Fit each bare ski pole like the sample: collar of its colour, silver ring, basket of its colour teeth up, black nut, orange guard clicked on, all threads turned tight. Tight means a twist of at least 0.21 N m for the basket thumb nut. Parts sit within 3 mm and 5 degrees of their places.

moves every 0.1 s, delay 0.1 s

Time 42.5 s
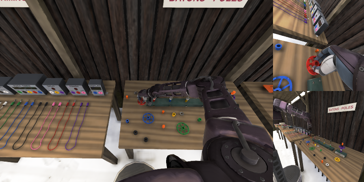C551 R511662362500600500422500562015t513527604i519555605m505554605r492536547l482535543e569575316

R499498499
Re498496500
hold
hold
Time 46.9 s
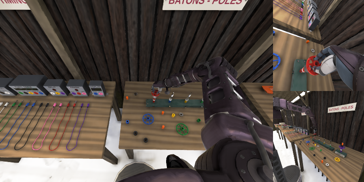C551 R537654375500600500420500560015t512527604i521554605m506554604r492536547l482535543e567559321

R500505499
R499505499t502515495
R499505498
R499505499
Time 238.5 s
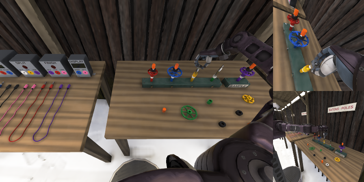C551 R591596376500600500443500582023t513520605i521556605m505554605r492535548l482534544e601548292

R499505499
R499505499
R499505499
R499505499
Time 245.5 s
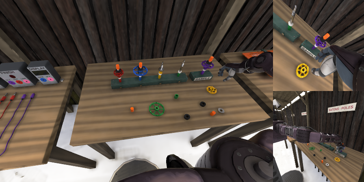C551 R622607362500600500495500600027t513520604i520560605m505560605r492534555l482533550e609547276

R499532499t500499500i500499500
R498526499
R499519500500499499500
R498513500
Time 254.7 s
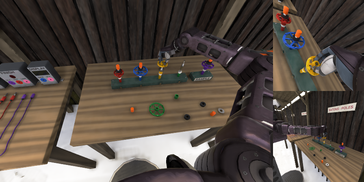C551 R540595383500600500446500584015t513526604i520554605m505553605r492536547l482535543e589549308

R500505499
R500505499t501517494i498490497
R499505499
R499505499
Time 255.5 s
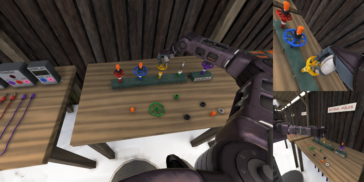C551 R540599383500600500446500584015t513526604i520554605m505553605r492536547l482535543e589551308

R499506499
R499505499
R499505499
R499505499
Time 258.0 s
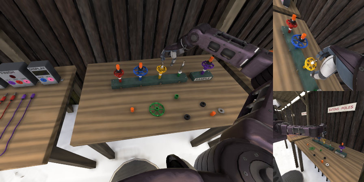C551 R544589373500600500442500581046t512510604i520569605m505569605r492534552l482533547e595548302

R520525453500498500500r500501503l500500501
R519527453499498500500r500500502l500500501
R518527454499497500500l500500501
R518528455l500500501
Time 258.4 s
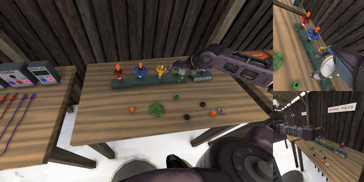C551 R552599354500600500440500580046t512510604i520569605m505569605r492534555l482533548e605548285

R519529455500498500500l500500501
R519529456500497500500l500500502e511494463
R518529456e508495465
R517528458499498500500e506494468
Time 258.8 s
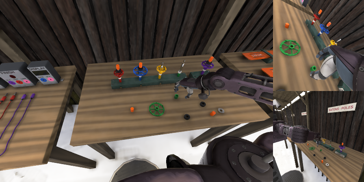C551 R559609338500600501437499578046t512510604i520569605m505569605r492534555l482533549e611545269

R515526462499498500500
R513525468499497500500
R510521475
R506517483500498499500
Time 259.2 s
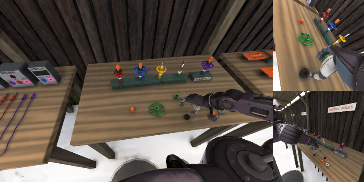C551 R566622321500600500434500575046t512510604i520569605m505569605r492534555l482533550e613542258

R503513489500498499500
R501508495
hold
hold
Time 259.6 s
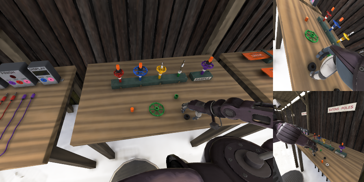C551 R568626316500600500433500574046t512510604i520569605m505569605r492534555l482533550e613541257

hold
hold
hold
R497500501
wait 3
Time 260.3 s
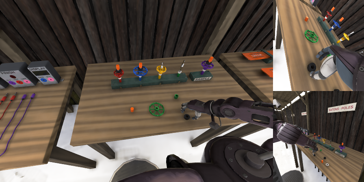C551 R568626317500600500433500574046t512510604i520569605m505569605r492534555l482533550e613542257

R499507500t501506500i500495500m500495500
R500514500
R500516500i500495500
R499513500t500504500i500495500m500495500
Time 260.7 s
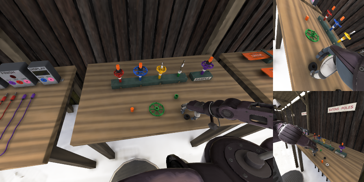C551 R568629317500600500433500574040t513513604i520565605m505565605r492534555l482533550e613542259

R498507499500499500500t500503500i500495500m500495500
R498502499t500503500i500494500
R498500500500500500500t500503500i500494500m500495500
Rt500503500i500494500m500495500
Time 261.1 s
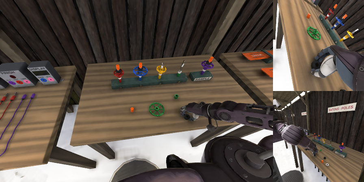C551 R568633317500600500432500574030t513517604i520560605m505560605r492534555l482533550e612544261

Rt500503500i500494500
Rt500499500i500499500m500495500
Rt500503499i499498499m500499499
Rt500510498i499495498m500497498r500500499l500500499
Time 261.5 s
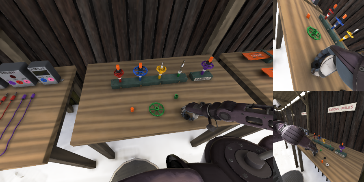C551 R568633317500600500432500574025t513518604i520555606m505556605r492534555l482533550e612544261

Rt501518496i499492497m500495497r500500497l501500498
Rt501518496i499491498m500493498
Rm500492498l501500498
Ri498491498r499500498l500500498
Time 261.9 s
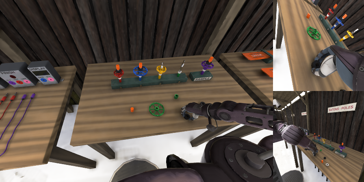C551 R568633317500600500432500574022t513520604i520554605m505556605r492534553l482533549e612544261

R498499500r499500498l500500498
R497492504500498500500m500492497r500500498l500500498
R494484510500496500500e499496503
R489476519500495500500i499491497r500500498l500500498e499501504
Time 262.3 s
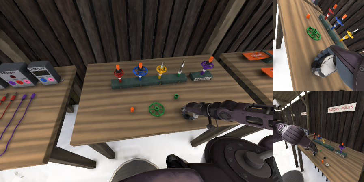C551 R568631317500600500432500573022t513520604i520554606m505555605r491534551l482533546e612543261

R486471527500495500500
R483468533500495500500
R481467537500495500500t501517495r500501498l500501499
R480468540500496500500
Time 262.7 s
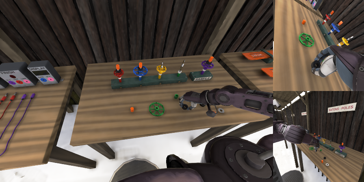C551 R563620328500600500427500568022t513520604i520553605m505555605r492534549l482533545e612543265

R480468541500496500500
R480469540500495500500
R480470540501495499500r500501499l500501499
R480471541501495499500
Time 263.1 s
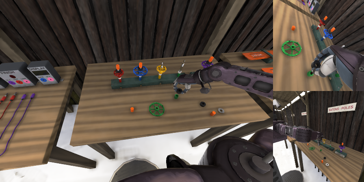C551 R556607344500600499422500563022t513520604i520553605m505555605r492535548l482534544e609547277

R480472542500496500500
R480473542500496500500
R479475543501495500500e474499540
R480478541501495500500
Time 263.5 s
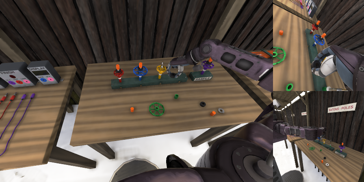C551 R549597359500600499419500558022t513520604i520553605m505555605r492536547l482535543e601549293

R481481538501495500500
R484489532501496500500
R487496526501496499500
R491503517500495499500
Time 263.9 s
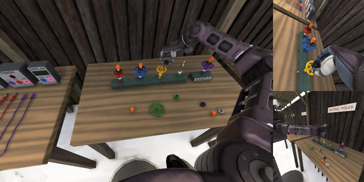C551 R541588378500600500414500551022t513520604i520553605m505555605r492536547l482535543e589549308

R494507509500495500500
R498507503
hold
hold
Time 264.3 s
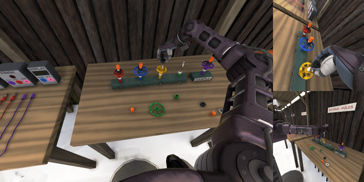C551 R539590383500600499411500546022t513520604i520553605m505555605r492536547l482535543e583550313

R499499498
hold
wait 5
R500498498
hold
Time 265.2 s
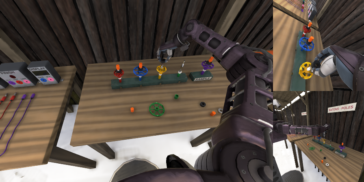C551 R539591383500600500411500546022t513520604i520553605m505555605r492536547l482535543e583550313

hold
hold
R500500499
R500502499
R500504499
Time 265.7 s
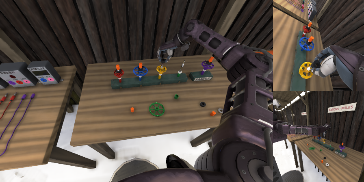C551 R539590383500600500411500546022t513520604i520553605m505555605r492536547l482535543e583550312

R500505498
R500505498
R499506499
R499506499
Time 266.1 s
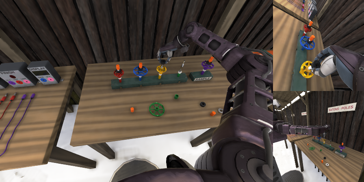C551 R539593383500600500411500546022t513520604i520553605m505555605r492536547l482535543e584551312

R499505499
R499505499
R499505499
R499505498
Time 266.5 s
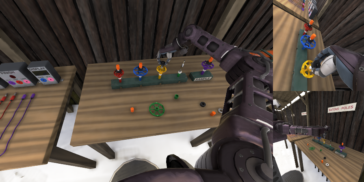C551 R539595383500600500411500546022t513520604i520553605m505555605r492536547l482535543e583552312

R500505498
R500505499
R499505499
R499506499
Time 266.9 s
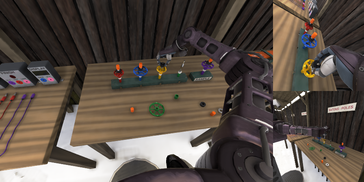C551 R539598383500600500411500546022t513520604i520554605m505555605r492536547l482535543e584553312

R499505499
R499505499
R499505499
R499505498
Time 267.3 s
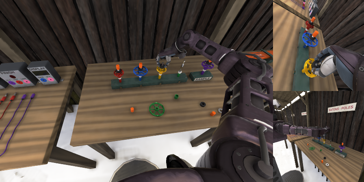C551 R539600383500600500411500546021t513520604i520553605m505555605r492536547l482535543e583554312

R499505498t502517496
R499499499
hold
hold
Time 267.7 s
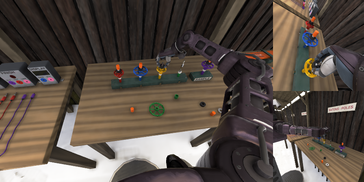C551 R539600383500600500411500546021t513520604i520553605m505555605r492536547l482535543e583554312

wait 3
Rt502512497i499495498m500494498
R498500499t501504499i500498499m500498499
R496501500t500499500i500501500m500501500
R495501501t500497500i500503500m500504500
R494501502t500496500i500507500m500506500
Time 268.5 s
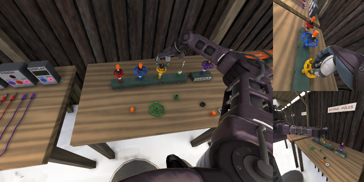C551 R538601383500600500411500546025t512517604i520553605m505555605r492536547l482535543e583554313

R493501503t500491499i500514500m500512500r500498502l500500502
R493502504t500492499r500498505l500499503
R493502503r500499504l501498505
R492501499t500498500r500500503l500499503
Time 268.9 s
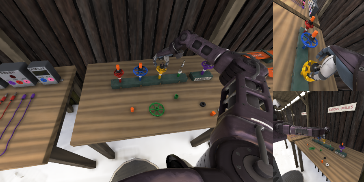C551 R536601385500600500411500546048t513506604i520566605m505567605r492534550l481534545e581555314

R490500495r500500502l500500502
R487500495t500503500l500500501
R486500498t501506500r500500502l500500501
R486499503t501508500l500500501
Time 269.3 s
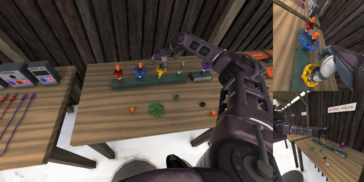C551 R533602384500600500411500546053t512502604i520568605m505568605r492534552l482534548e580555315

R489500508t499510500r500500502l500500501
R493500512t497511500r500500502l501499502
R499500513t494510500
R504500512t490509500
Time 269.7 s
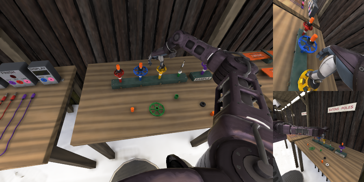C551 R529602387500600499412500547047t520509604i520568605m505568605r492534555l482533550e577555317

R509500510t489504500
R513501505t490498500
R514501500t492494500
R513500494t495491500
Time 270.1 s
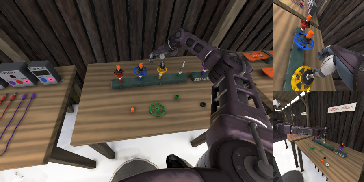C551 R533602390500600500411500546036t510520604i520568605m505568605r492534555l482533550e574556318

R511500490t499489501
R506499487t502488501
R501499485t505489501
R495499486t508492500
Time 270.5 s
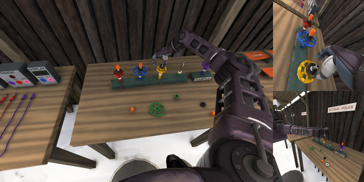C551 R536602387500600500411500546043t504512604i520568605m505568605r492534555l482533550e578556316

R491499488t511496501
R488499493t511500501
R486499498t510504501
R487499503t507508500
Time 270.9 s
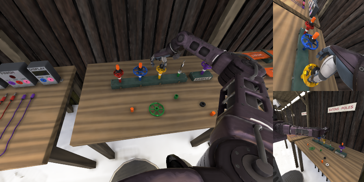C551 R533602384500600500411500546056t512499604i520568605m505568605r492534555l482533550e580556314

R489500507t504510500
R494500510t500512500
R498499512t496511500
R504499512t494510500
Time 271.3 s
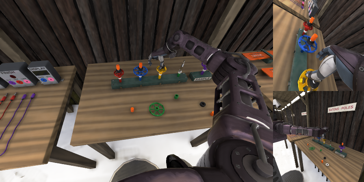C551 R530602386500600499411500546051t522504604i520568605m505568605r492534555l482533550e577556317

R509501510t490506500e494498503
R513501505t490501500e500497500
R514501500t488496501
R514501495t490491501
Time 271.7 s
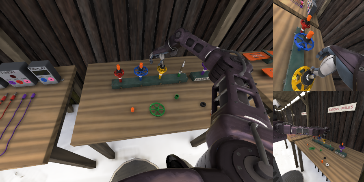C551 R533601390500600500411500547034t516522603i520568605m505568605r492534555l482533550e574555318

R512501490t492486501
R508501486t497483501
R502500485t502483501
R496500486t507487501
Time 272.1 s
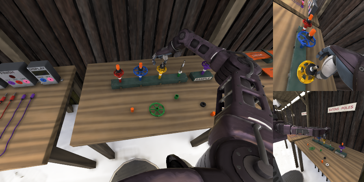C551 R536602387500600500411500546044t502512603i520568605m505568605r492534555l482533550e578555316

R491499488t510492501
R488499493t511498501
R487500497t511503501
R487500502t508507501
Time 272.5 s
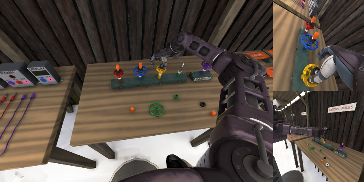C551 R533602384500600500411500546057t510498604i520568605m505568605r492534555l482533550e580555314

R489499507t505510500
R493499511t501512500
R498499512t497513500
R503499512t494512500
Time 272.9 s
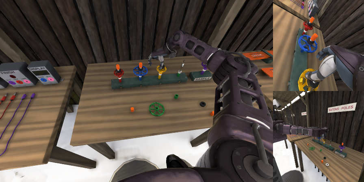C551 R529602387500600499411500547052t523504604i520568605m505568605r492534555l482533550e577556317

R509500510t490508500
R513501506t488503500
R515501501t488497501
R514501495t489492501
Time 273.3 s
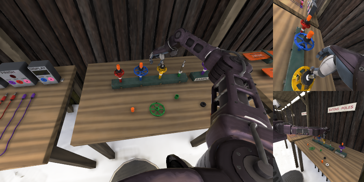C551 R533602390500600500411500547034t517521603i520568605m505568605r492534555l482533550e574556318

R512501490t492488501
R507501486t497485501
R502501485t502484501
R496500485t507486501
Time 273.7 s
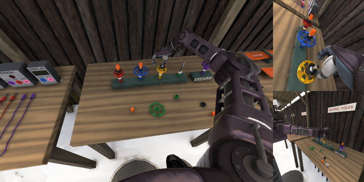C551 R536602387500600500411500546042t502513603i520568605m505568605r492534555l482533550e578556316

R492499488t510492501
R492499492t511497501
Rt511502501
Rt509505501
